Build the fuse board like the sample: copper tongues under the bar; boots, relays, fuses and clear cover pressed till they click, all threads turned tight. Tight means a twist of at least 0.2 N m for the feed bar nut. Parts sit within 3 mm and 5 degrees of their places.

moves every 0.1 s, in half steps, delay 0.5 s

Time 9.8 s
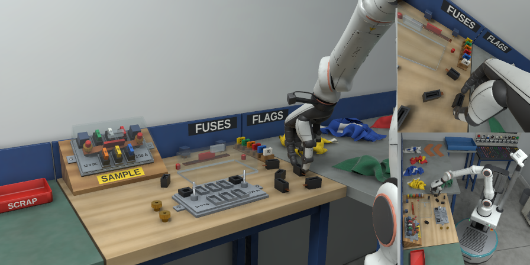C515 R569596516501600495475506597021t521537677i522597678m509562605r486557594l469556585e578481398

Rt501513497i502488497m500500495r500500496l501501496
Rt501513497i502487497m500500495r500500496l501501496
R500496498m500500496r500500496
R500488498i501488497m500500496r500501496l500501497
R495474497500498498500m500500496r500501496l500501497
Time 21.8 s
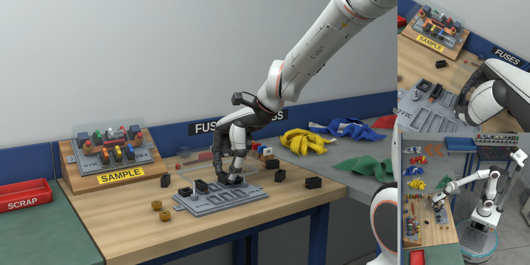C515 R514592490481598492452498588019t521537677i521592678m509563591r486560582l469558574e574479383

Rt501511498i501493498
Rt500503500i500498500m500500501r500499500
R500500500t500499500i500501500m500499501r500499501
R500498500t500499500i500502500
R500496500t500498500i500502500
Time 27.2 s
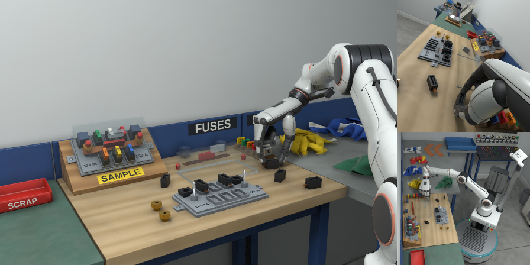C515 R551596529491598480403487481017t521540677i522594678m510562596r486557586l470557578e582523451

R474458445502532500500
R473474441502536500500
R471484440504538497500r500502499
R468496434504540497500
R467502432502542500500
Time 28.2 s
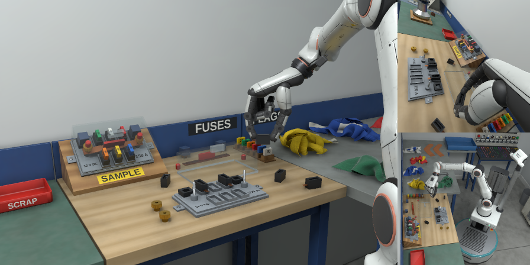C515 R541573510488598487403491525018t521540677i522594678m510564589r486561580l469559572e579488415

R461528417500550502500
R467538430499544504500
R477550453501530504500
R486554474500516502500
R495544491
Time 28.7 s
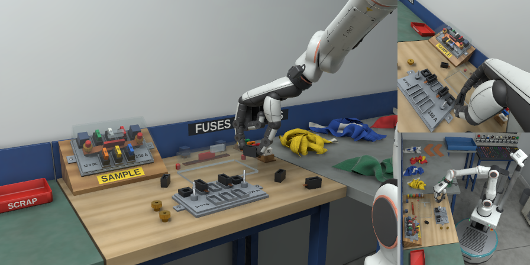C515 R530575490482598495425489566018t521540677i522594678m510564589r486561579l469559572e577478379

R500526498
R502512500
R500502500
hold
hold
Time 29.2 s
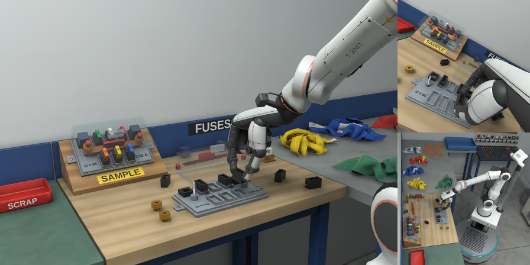C515 R522587474478598502453488587018t521540677i522594678m510564589r486561579l469559572e581480360

hold
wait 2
R498500502
hold
hold
R502500498500502500500
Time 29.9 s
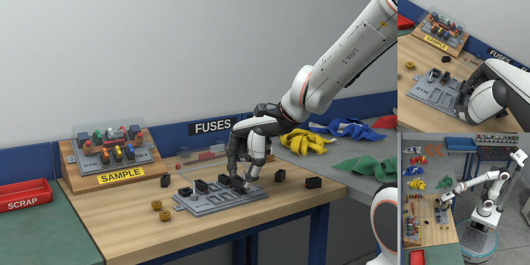C515 R522590474479598502453488587018t521540677i522594678m510564589r486561579l469559572e581479362

R501502496500502498500
R503506495502502498500
R504510497502502498500
R502512498
R500512500
R500512500
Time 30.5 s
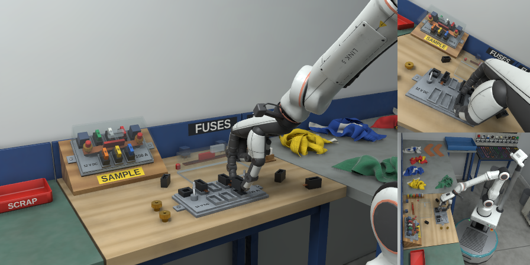C515 R522590474479598502453488588018t521540677i522594678m510564589r486561579l469559572e581479362

R500508500
hold
Rt502513497
hold
Rt502510498i501490498
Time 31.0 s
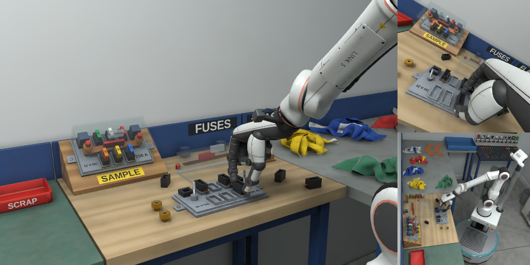C515 R523593474480598502454488588018t521540677i522594678m510564589r486561579l469559572e581479362

Rt500503499i500497499
Rt499500500i500501500
Rt499499500i500501500
Rt499498500i500502500
Rt500498500i500502500
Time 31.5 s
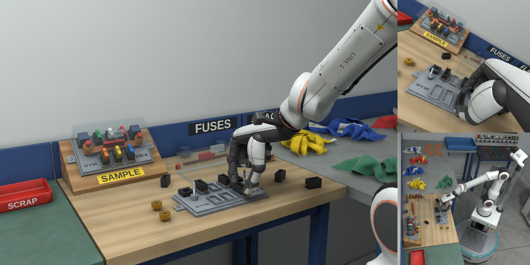C515 R523594474480598502454488588018t522540677i522594678m510564589r486561579l469559572e581479363

Rt500493500i500506500m500499502r500499502l500499502
Rt500493500i500506500m500499508r500500505
Ri500504500m499497510r500498505l501497507
Rm499498510r500497509l501499504
Rm499500508l501498507
Rm500500503r500499507l501499506
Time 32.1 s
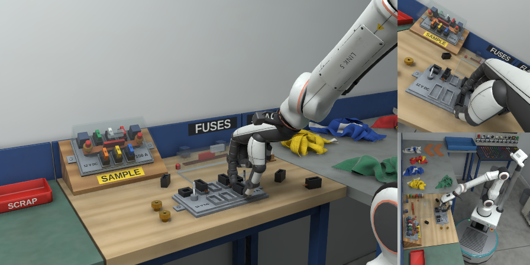C515 R523594474480598502454488588022t521537677i521597678m510564589r486561579l469559572e581479363

R500498500m500501503r500500503
R500490500r500500503
R500476500m500501502l500500501
R502456502498504500500
R507444507498508498500m500500501
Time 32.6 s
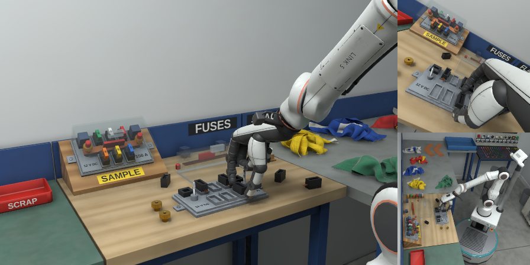C515 R523594474480598502454488588030t521531677i522603678m509561603r486557590l469556580e581479363

R517450520495516497500
R527464528493526495500
R529468534495530493500
R529478534495532493500
R532492538495536493500
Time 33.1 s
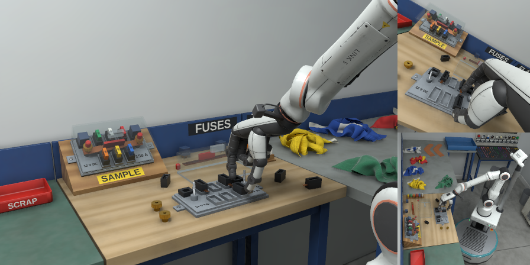C515 R523589474480598502455489589030t521530677i522603678m509562605r486557594l469556584e582480360

R534502539495536493500
R537504543495538491500
R544508548494544489500
R549512553496550486500
R551518557496554486500
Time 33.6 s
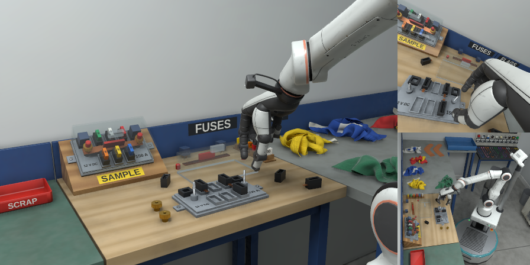C515 R530579481484599501477495597030t521530677i522603678m509562605r486557594l469556584e583480358

R554524561498558486500
R547536554498550488500
R532546538500536490500
R517546520501520492500
R505536505
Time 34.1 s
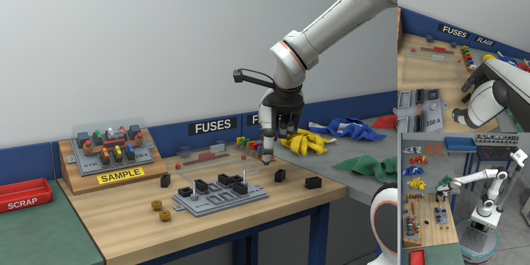C515 R542580493491600500516502599030t521530677i522603678m509562605r486557594l469556584e579479369

R502520498
hold
R500500498500500500500
hold
R500500498t500501500i500499500
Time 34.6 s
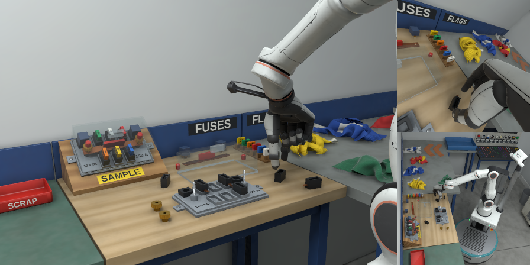C515 R553589505499600500553501585030t521530677i522603678m509562605r486557594l469556584e573479387

R500508498t500506500i500494500
R502518498
R502522498t500505500i500494500
R502520498t500505500i499494500
R500512498t500504500i499494500
Rt500505500i500497500
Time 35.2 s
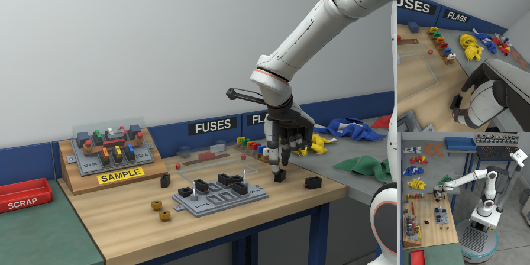C515 R553592505500600500553500585030t521531677i522603678m509562605r486557594l469556584e572480389

Rt500503499i501495499r500500499
Rt500508498i501490497m500500497r500500497l501500497
Rt501512497i502485496m500499495r500500496l501501496
Rt501513497r500500496
Rt501514497i502485496m500500495r500500496l501501496
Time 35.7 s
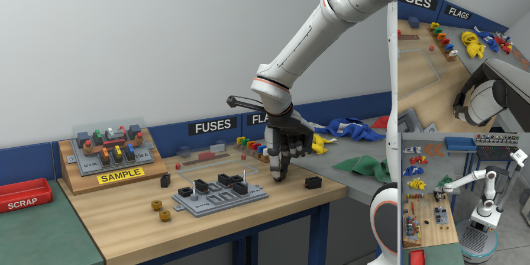C515 R553597505500600500553500585019t521538677i521595679m509561605r486557594l469556584e571480391

Rm500500495r500500496
R500492500r500500496l501501497
R500480498m500500496r500501496l500501497
R493462493500494500500m500500496r499501496l500501497
R481444483500486500500
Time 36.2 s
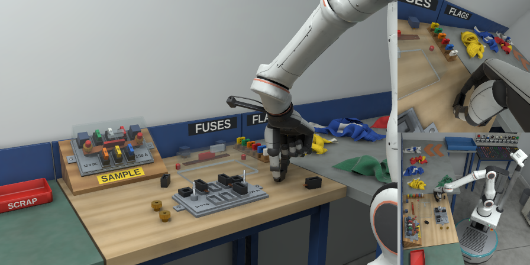C515 R553597505500600500553500585018t522538677i522595679m509561600r486557589l470557580e571480391

R462436465500472500500m500501496r499501497l500501497
R443442446500456500500
R429454432498444500500
R420466425498436500500m500502498r500502498l500501499
R415472422498432502500
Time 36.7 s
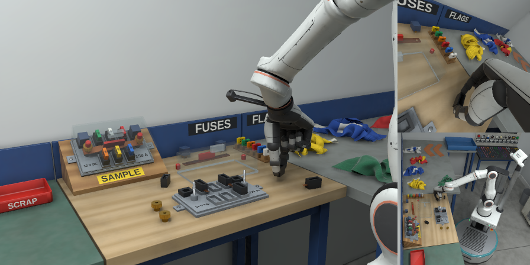C515 R552591504500600500550500587018t522538677i521595679m509561593r486558583l470558575e572480388

R415476422498432502500
R418490425499436504500
R423514431497440505500
R441538446496454503500
R465560469497472505500
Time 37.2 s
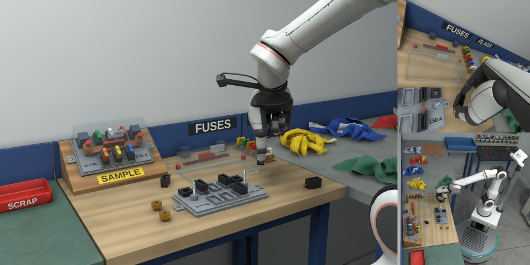C515 R534578488501600500504500600019t522538677i521595679m509563589r486559580l469559573e580479370

R483562484497488505500
R493546495
R498524498
hold
hold
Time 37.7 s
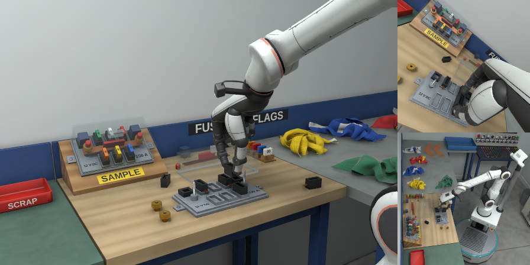C515 R515581471502600501454500589019t522538677i521595679m509564589r486560580l469560572e585480361

R500500498500498502500
R501504496505496505500
R505508495507498509500
R506510497
R502512500502500502500
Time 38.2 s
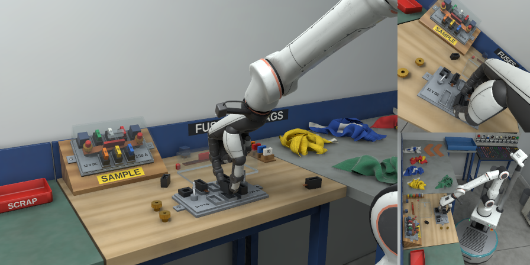C515 R514590470500600499451501587019t522538677i521595679m509564589r486560580l469560572e583479365

R500514500
R500512498
R500508498
hold
hold
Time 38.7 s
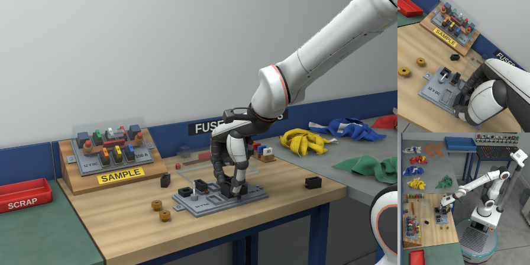C515 R514592470496600503450495587019t522538677i521595679m509564589r486560580l469560572e584479363

Rt500506499i501492499
Rt500499500i500499500
Ri500501500
R500500500t500498500i500502500
Rt500498500i500503500
Rt500497500i500503500
Rt500494500i500507499m500498506r500500504l501497503
Ri500505499m500497510r500498505l500498504
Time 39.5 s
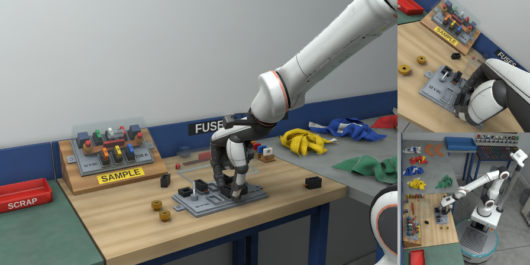C515 R514594469496600503450495586020t521539677i521596679m509564589r486560580l469560572e583479364

Ri500503500m500498512r500496506l501497508
Rm499500509r500498508l500499505
Ri500499500m499501506
Rm500500503r500501505l501500502
R500494500m500500502r500500503l501500502
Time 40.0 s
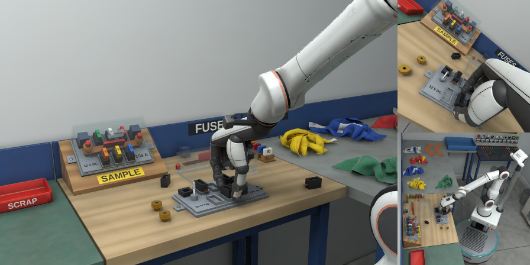C515 R514594469496600503450495587026t521535677i521600679m509563590r486560580l469559573e583479364

R500484500i500499500m500500502r500500503l501500502
R504468501500502500500l500500503
R511450504498508498500m500501501
R526444510491524497500
R546448523485544496500l501499501
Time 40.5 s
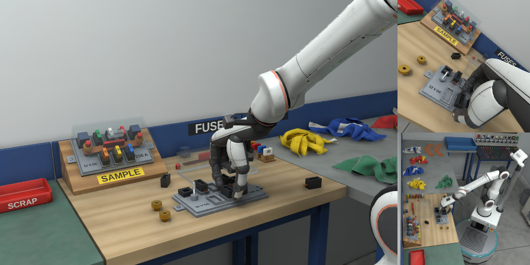C515 R514594469496600503450495587030t521531677i521603678m509561604r486557591l469556580e583479364

R563462531480556491500
R572478536480562487500
R574488535480566485500
R574494535481566483500
R572496534483562478500
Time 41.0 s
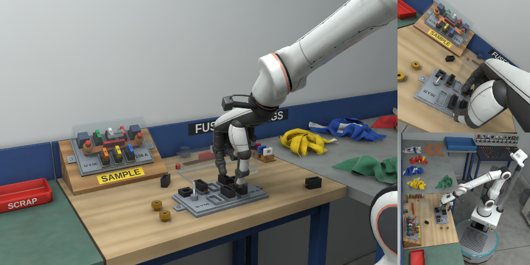C515 R518583471496600500462499592030t521531677i521603678m509562605r486557594l469556584e586480359

R572498534482562474500
R572498536482562472500
R572498536484562472500
R572500534483560470500
R572504532483560466500
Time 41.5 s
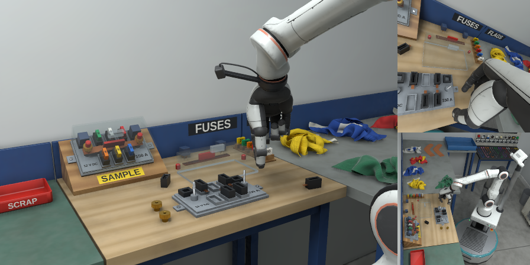C515 R538578479500598481520518596030t521531677i521603678m509562605r486557594l470555585e579478371

R572520532485558466500
R565540531487552466500
R552556522488540472500
R530566514491524481500
R515558504497510490500
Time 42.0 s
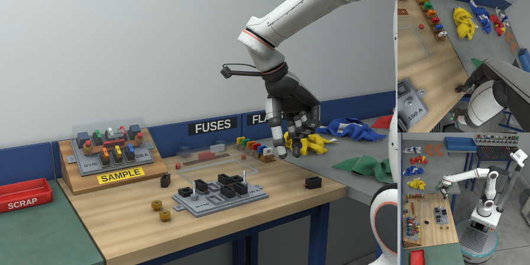C515 R556577486506594465569521569030t521531677i521603678m509562605r486557594l470555585e571480390

R504538499
R502520498
hold
hold
R500498498
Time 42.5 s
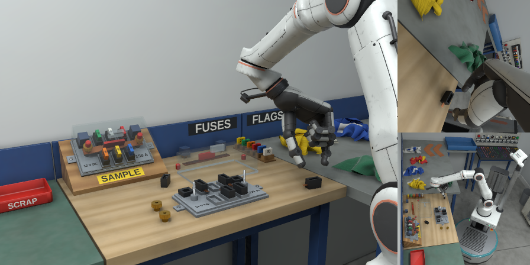C515 R571587492510587451595507532030t521531677i521603678m509562605r486557594l470555585e564490416

hold
hold
hold
hold
R501498496
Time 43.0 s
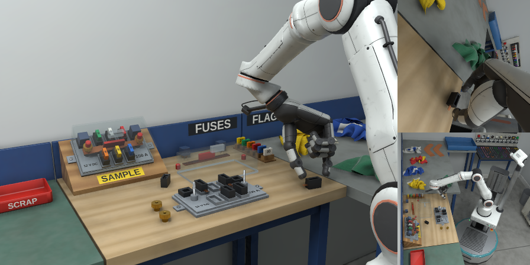C515 R572593492511586451595505531030t521531677i521603678m509562605r486557594l470555585e563491419

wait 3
R500510498t500505500i500494500
R502522498500500498500
R502524498t500505500i500494500
R500516498t500504500i500494500
R500506498t500504500i500494500
Rt500504500i500494500
